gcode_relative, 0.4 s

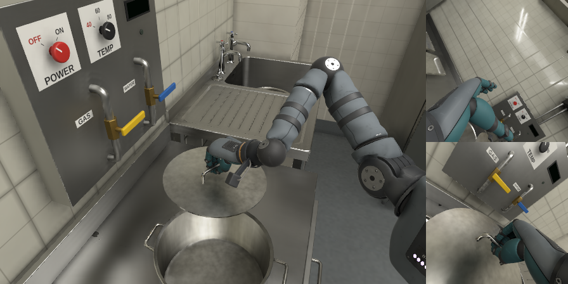R 337 -471 246, 4 -37 -93, 41 -84 35, 0, tips 15 43 123, 21 53 125, 4 49 124, -12 54 121, -27 49 109. L 304 56 586, 13 -98 17, -99 -14 -3, 96, tips 15 12 123, 21 -106 124, 4 -106 125, -13 -107 122, -28 -104 102. Camera 603 98 794, -34 -74 -59, -91 42 0

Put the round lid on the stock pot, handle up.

T1 G91 G1 X47.7 Y82.3 Z-2.9 A0.0 B0.5 C11.2 S0.0
T1 M100 (thumb) -0.5 -1.0 0.5
